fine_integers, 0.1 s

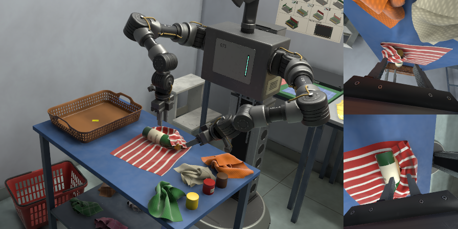R 453 -120 100, -10 -1 -100, -99 -12 10, 32. L 476 90 102, 0 -74 -67, 100 0 1, 70. Base. Camera 1591 918 947, -67 -58 -47, -68 73 7
45257,-12042,10038,22913,-20369,-1004,3233,47605,8964,10205,17254,17200,-7650,6970,0,0,0

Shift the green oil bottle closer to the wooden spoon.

47627,-12653,9827,23280,-20698,-304,3233,47608,8960,10211,17255,17199,-7650,6970,5,-1,-2
